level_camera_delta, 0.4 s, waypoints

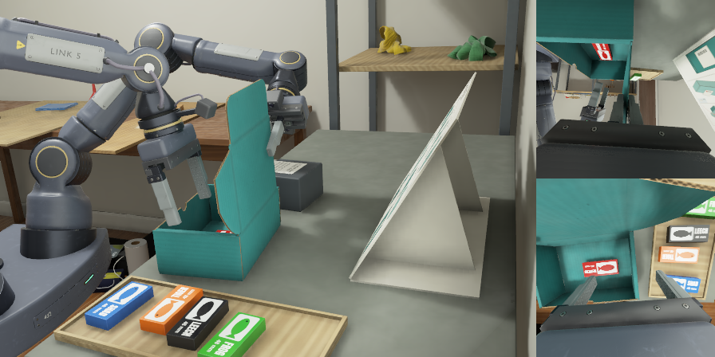R -149 315 844, 21 97 -7, -30 0 -95, 107. L -20 268 985, -26 50 -83, 95 -4 -32, 7. Base. Camera 1237, -2 31 95, 100 6 0

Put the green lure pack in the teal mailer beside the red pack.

R472503377498506495503 L500501500500500500493 B500500500
